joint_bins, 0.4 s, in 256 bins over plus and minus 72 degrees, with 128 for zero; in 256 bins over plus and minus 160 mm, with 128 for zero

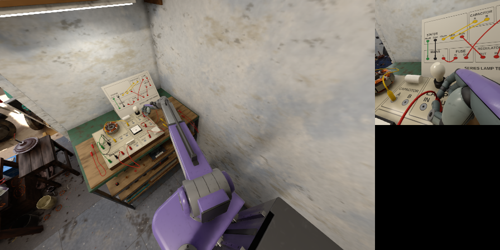R joints 22 79 232 59 -64 -26, 810 -101 932, 0 74 -67, 100 0 0, 0, tips 19 36 105, 20 55 103, 7 32 74, -8 28 68, -17 30 58. Torso joints 697. Base. Head -42 50. Camera 14 118 1673, 48 -43 -76, -67 -74 0

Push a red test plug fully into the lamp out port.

128 127 129 128 128 127 0 128 128 127 128 128 128 128 128 127 128 128 126 128 128 128 128 128 128 128 128 128
